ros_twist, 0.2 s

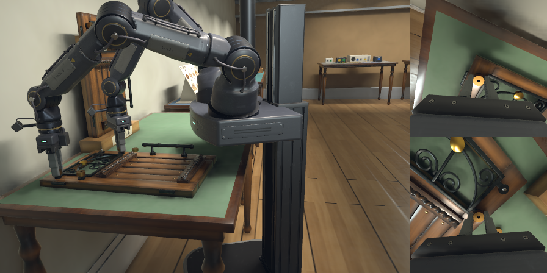R 439 -54 46, 0 0 -100, 41 -91 0, 23. L 610 138 46, 0 0 -100, -6 -100 0, 24. Base. Camera 300 1126 385, -14 -95 -26, -99 16 -4

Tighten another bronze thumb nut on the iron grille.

right_twist: {linear: {x: 0.000, y: 0.000, z: 0.000}, angular: {x: 0.00, y: 0.00, z: 0.00}}
right_gripper: {position: 0.034}
left_twist: {linear: {x: 0.000, y: 0.000, z: 0.000}, angular: {x: 0.00, y: 0.00, z: 0.00}}
left_gripper: {position: 0.034}
cmd_vel: {linear: {x: 0.000, y: 0.000}, angular: {z: 0.00}}
